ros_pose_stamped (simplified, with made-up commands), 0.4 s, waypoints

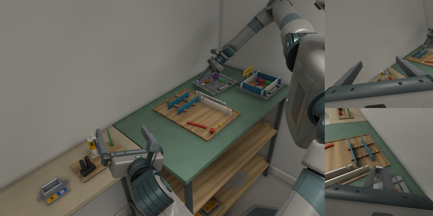R 493 -641 86, 66 26 -70, 37 -93 0, 23. L 650 225 414, 57 -82 -7, -79 -53 -30, 128. Base. Camera 375 741 901, 21 -78 -59, -98 -20 -9
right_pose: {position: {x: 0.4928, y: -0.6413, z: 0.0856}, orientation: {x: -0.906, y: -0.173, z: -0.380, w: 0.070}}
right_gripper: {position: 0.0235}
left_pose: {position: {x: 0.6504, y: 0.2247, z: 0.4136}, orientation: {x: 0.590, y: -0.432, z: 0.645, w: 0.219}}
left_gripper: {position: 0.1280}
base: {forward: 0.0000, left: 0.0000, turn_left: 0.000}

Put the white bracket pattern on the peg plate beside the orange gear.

right_pose: {position: {x: 0.4361, y: -0.6886, z: 0.0806}, orientation: {x: -0.863, y: -0.330, z: -0.358, w: 0.136}}
right_gripper: {position: 0.0175}
left_pose: {position: {x: 0.6511, y: 0.2255, z: 0.4132}, orientation: {x: 0.590, y: -0.432, z: 0.646, w: 0.219}}
base: {forward: -0.0001, left: -0.0001, turn_left: 0.001}
